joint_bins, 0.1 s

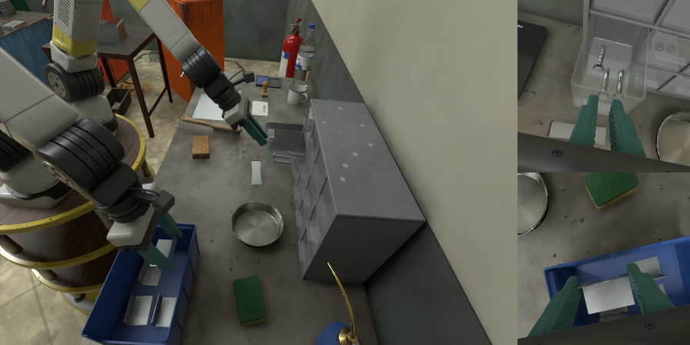R joints 25 10 0 116 -2 37 -25, 522 -364 158, 26 0 -97, 0 -100 0, 59. L joints -26 26 -5 107 -60 21 71, 703 -4 183, 64 0 -77, 0 -100 0, 16. Camera 677 -599 642, 3 70 -71, 100 3 8

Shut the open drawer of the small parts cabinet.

129 134 128 133 128 117 127 114 134 133 133 119 134 131 119 38
